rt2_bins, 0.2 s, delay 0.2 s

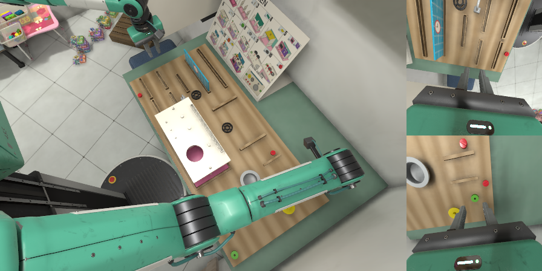R 621 -429 896, -1 1 -100, 100 -7 -1, 39. L 478 260 977, 0 0 -100, -100 7 0, 23. Base. Camera 321 -348 1620, 16 32 -93, 81 -58 -6

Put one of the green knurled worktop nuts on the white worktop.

0 128 128 123 128 128 128 164 128 128 128 128 128 128 201 128 128 128
